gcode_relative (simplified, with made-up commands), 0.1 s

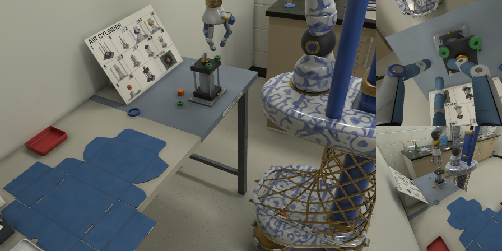R 415 87 1030, 1 0 -100, 73 69 1, 35, tips 0 -25 147, 22 13 147, -22 13 147. Base. Camera -215 1106 1580, 49 -62 -61, -82 -56 -10

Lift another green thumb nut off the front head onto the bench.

G91 G1 X-3.6 Y4.0 Z-10.8 A-0.2 B0.1 C0.9 S34.5
